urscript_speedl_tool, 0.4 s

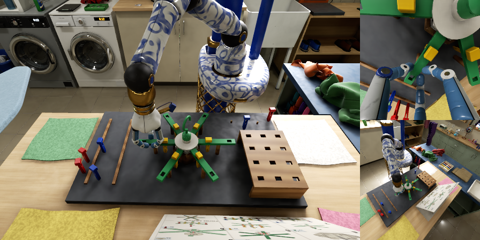R -106 527 448, 0 100 0, 2 0 -100, 17, tips 0 -23 146, 9 8 145, -11 8 144. Base. Camera 614, -1 69 73, 100 1 0

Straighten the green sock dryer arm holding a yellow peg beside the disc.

speedl(in_tool([0.000, 0.003, 0.000, 0.00, 0.00, -0.02]), a=5)
rq_move(249)
set_thumb([0.000, -0.008, 0.004])
set_index([0.012, 0.004, 0.006])
set_middle([-0.010, 0.003, 0.004])
set_base([0.000, 0.000, 0.000])
